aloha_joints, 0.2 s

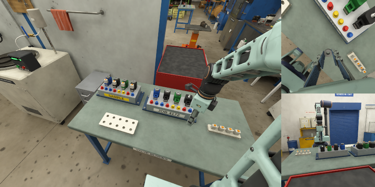R joints -1 6 -1 125 0 49 -65, 385 2 140, -1 0 -100, 91 -42 -1, 29. Torso joints 399. Base. Head 17 44. Camera -2 159 640, 69 21 -69, 29 -96 0
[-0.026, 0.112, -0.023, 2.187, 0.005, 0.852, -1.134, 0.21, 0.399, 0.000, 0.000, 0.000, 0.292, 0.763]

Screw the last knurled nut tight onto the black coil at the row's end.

[0.003, 0.188, 0.014, 2.026, -0.006, 0.936, -1.495, 0.14, 0.399, 0.000, 0.000, 0.000, 0.292, 0.763]
